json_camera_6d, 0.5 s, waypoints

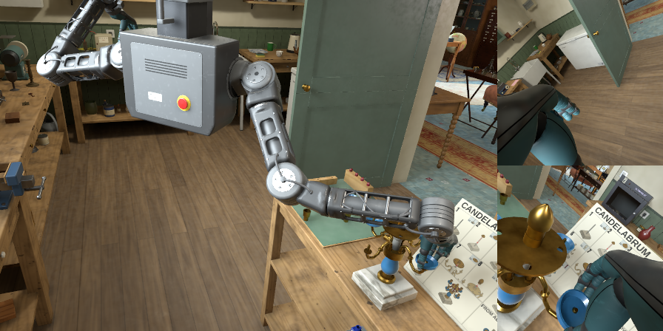R 480 252 991, -6 87 49, 78 -26 56, 48, tips 15 14 124, 24 77 125, 6 77 126, -10 42 56. L -515 -535 1599, -6 89 46, -43 39 -81, 96, tips 15 12 123, 21 -106 124, 4 -106 125, -13 -107 122. Base. Camera 861, 6 -89 -46
{"right": {"position": [0.480, 0.252, 0.991], "rotation": [-0.618, -0.419, 0.665, 0.784, -0.263, 0.563], "gripper": 0.048, "thumb": [0.015, 0.014, 0.124], "index": [0.024, 0.077, 0.125], "middle": [0.006, 0.077, 0.126], "ring": [-0.010, 0.042, 0.056]}, "left": {"position": [-0.515, -0.535, 1.599], "rotation": [0.900, 0.249, -0.357, -0.431, 0.390, -0.814], "gripper": 0.096, "thumb": [0.015, 0.012, 0.123], "index": [0.021, -0.106, 0.124], "middle": [0.004, -0.106, 0.125], "ring": [-0.013, -0.107, 0.122]}, "base": [0.000, 0.000, 0.000]}

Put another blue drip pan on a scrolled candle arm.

{"right": {"position": [0.479, 0.262, 0.997], "rotation": [-0.618, -0.419, 0.665, 0.784, -0.263, 0.562], "gripper": 0.033, "thumb": [0.016, 0.026, 0.123], "index": [0.023, 0.071, 0.125], "middle": [0.006, 0.072, 0.124], "ring": [-0.010, 0.042, 0.056]}, "left": {"position": [-0.515, -0.536, 1.599], "rotation": [0.900, 0.249, -0.357, -0.430, 0.390, -0.814], "gripper": 0.096, "thumb": [0.015, 0.012, 0.123], "index": [0.021, -0.106, 0.124], "middle": [0.004, -0.106, 0.125], "ring": [-0.013, -0.107, 0.122]}, "base": [0.000, 0.000, 0.000]}
